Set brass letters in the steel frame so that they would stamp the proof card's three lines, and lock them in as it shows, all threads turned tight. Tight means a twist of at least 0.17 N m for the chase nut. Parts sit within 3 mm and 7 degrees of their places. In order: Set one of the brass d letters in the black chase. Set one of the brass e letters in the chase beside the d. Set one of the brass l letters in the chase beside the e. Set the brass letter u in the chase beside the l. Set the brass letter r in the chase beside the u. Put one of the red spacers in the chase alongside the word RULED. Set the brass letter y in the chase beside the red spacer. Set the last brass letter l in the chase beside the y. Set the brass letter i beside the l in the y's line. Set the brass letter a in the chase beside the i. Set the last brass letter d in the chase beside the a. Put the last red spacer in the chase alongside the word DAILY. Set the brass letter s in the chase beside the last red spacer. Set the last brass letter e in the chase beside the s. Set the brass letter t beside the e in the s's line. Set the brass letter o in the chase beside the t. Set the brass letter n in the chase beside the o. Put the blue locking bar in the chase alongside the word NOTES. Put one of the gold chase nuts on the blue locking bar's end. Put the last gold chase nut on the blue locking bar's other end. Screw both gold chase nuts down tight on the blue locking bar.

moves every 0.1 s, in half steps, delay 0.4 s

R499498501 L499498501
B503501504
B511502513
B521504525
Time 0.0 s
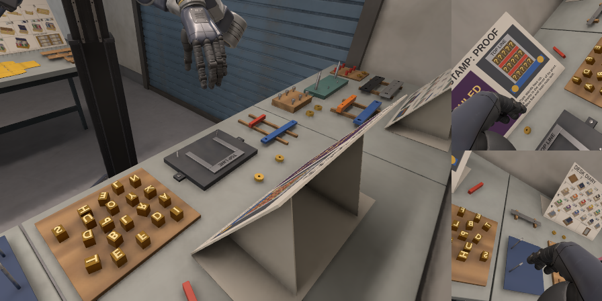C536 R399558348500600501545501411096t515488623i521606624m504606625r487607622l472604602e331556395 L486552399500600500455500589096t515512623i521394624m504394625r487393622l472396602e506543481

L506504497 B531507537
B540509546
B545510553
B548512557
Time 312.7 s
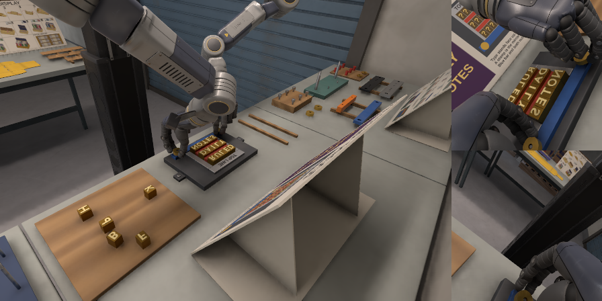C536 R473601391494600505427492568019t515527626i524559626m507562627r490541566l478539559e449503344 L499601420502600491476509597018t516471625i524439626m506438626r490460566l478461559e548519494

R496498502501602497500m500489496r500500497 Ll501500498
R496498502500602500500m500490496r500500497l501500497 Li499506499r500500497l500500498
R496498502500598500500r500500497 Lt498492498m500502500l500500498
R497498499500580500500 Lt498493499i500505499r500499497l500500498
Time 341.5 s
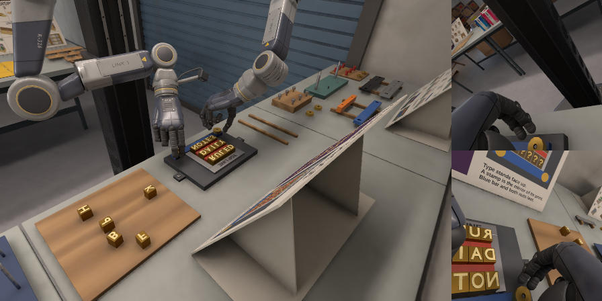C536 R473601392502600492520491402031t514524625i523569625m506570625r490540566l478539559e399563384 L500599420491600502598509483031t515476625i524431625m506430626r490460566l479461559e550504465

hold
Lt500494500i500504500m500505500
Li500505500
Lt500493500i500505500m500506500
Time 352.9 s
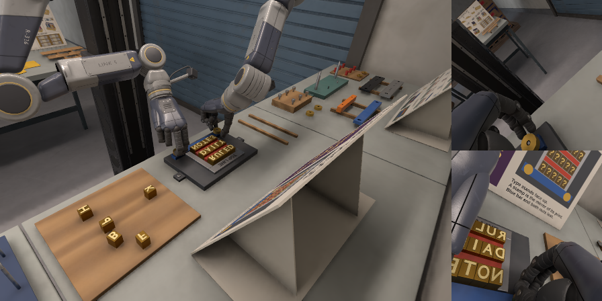C536 R474601391504600492546491412000t526553617i522559625m505559622r490543556l478542551e395558373 L500602420494600507563509423030t515476625i524430625m507431625r490460566l478461559e541505446

Rt493488504i500499499m500502501r500500503l501498503
Rt492477506i500507500m500507502r500497505l501498506
R496506506t493473506i501509500m500509502r500498507l500499504
Rt493470506m500508501r500499505l500500502
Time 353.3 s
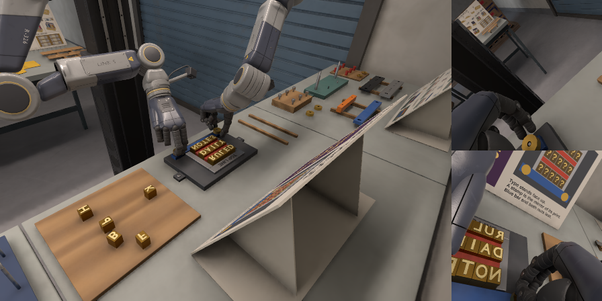C536 R473601391505600492545490411000t523552618i523560625m506560623r490543556l478542551e395557372 L500601420494600507563509423030t515476625i524430625m507431625r490460566l478461559e541505446

Rt494469505r500501503l500500502
Rt493466505m500501500r500500502
Rt492464505
R494502510t493465504l500500501 L497488504
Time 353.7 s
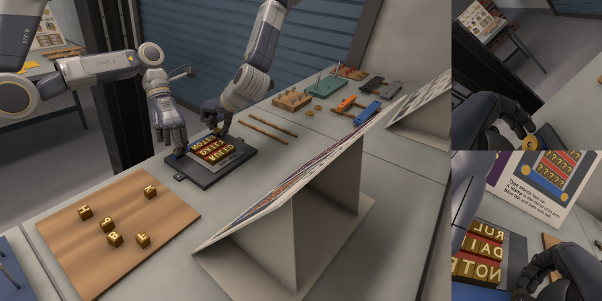C536 R473600391505600492545490411005t519545619i523565625m506566625r490540562l478540556e395557372 L500601420494600507563509423030t515476625i524430625m507431625r490460566l478461559e541505446

R497480504t498487502 L499470503
R499456503500496500500t502510500l501500501 L502456504500496500500
R495448504500490500500t503516500l501499501 L504454509500492500500
R493442508500482500500t503513500 L507454519500488500500
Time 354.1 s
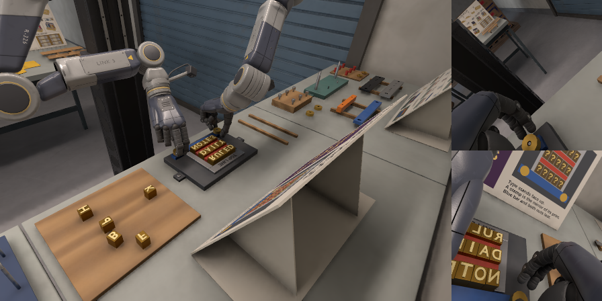C536 R473600391505600493545491411031t515524623i524569625m506570625r490540566l478540558e395557372 L500602420494600507563509423030t515476625i524430625m507431625r490460566l478461559e541505446

R487436510500474500500 L512454530500486500500
R483432515500470500500 L514450540500482500500
R478430519498468501500t500501500 L518448547500476500500
R480436518498472501500 L524446555500474500500
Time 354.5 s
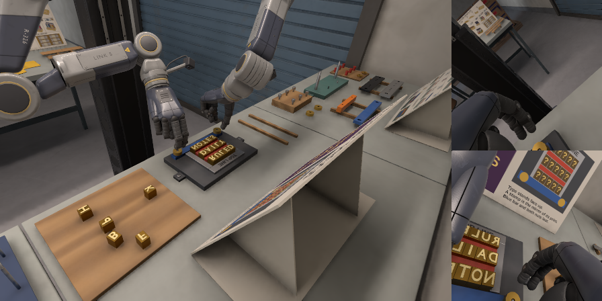C536 R472593392505600493549492413037t514518624i524569625m506570625r490540566l479539559e396557372 L501594421494600507565509425030t515476625i524430625m507431625r490460566l478461559e544499448

R485452516500480500500 L527446562500472500500
R491470509500490500500 L524452560500476500500
R495488504 L518462547501484502500
L509476529503492501500
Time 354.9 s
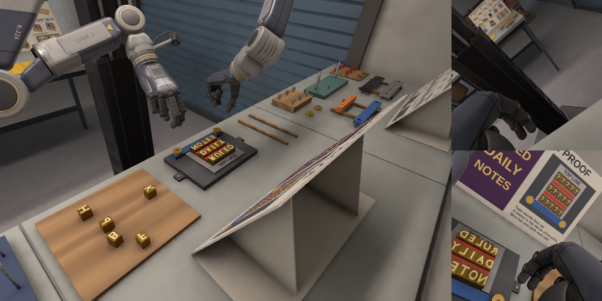C536 R469578395506600494566492425031t515524625i524569625m506570625r490540566l479539560e395553365 L504583428494600506575508435030t515476625i524430625m507431625r490460566l478461559e550491461

L503490512
R497500499
L497500499500500500500
hold
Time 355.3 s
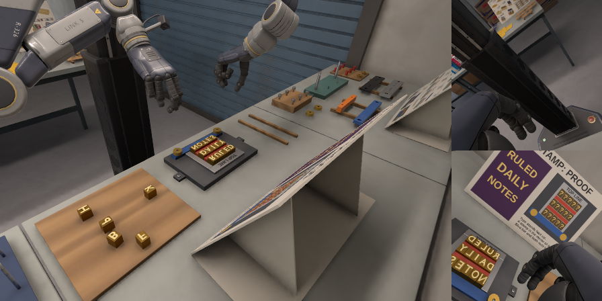C536 R467571397506600494573492432031t515524625i524569625m506570625r490540566l479539560e396552364 L509573440493600504585508448030t515476625i524430625m507431625r490460566l478461559e553481480

hold
hold
L498500501
hold
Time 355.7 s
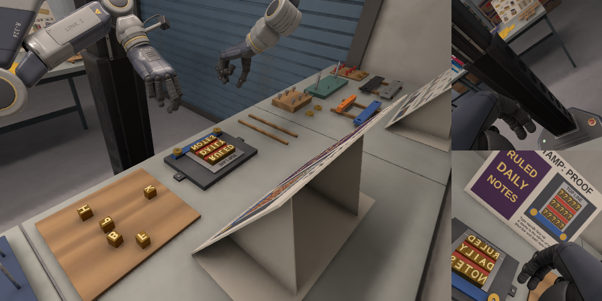C536 R467571397506600494573492432031t515524625i524569625m506570625r490540566l479539560e396552364 L510571442492600505586509449030t515476625i524430625m507431625r490460566l478461559e553480481

hold
hold
hold
hold
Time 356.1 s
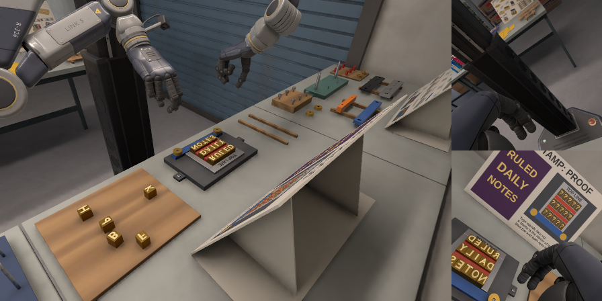C536 R467571397506600494573492432031t515524625i524569625m506570625r490540566l479539560e396552364 L510571442492600505586509449030t515476625i524430625m507431625r490460566l478461559e553480481

hold
hold
hold
hold
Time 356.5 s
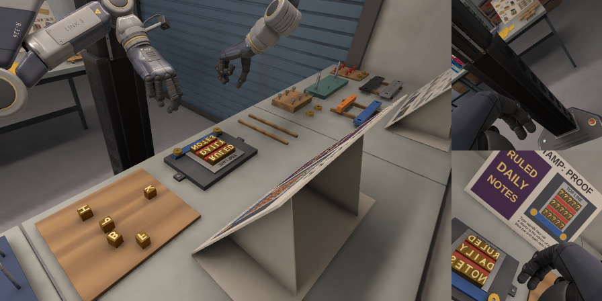C536 R467571397506600494573492432031t515524625i524569625m506570625r490540566l479539560e396552364 L510572442492600505586509449030t515476625i524430625m507431625r490460566l478461559e553480481

done
